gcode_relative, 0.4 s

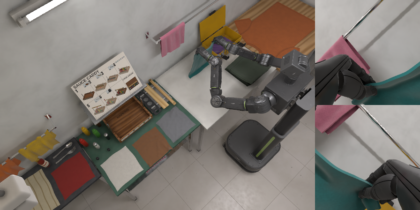R 715 -33 347, 72 0 -69, 69 0 72, 0, tips 14 34 106, 19 44 106, 3 40 106, -11 38 102, -24 40 92. L 715 136 364, 72 0 -69, -69 0 -72, 0, tips 13 -30 106, 19 -42 105, 5 -44 107, -11 -38 102, -23 -40 92. Base. Camera -142 1083 1821, 43 -24 -87, -64 -76 -10

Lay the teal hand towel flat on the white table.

T1 G91 G1 X-15.9 Y-0.1 Z-15.5 A-0.3 B2.3 C0.0 S0.0
T2 G91 G1 X-16.8 Y0.2 Z-15.6 A-0.3 B2.3 C0.0 S0.0
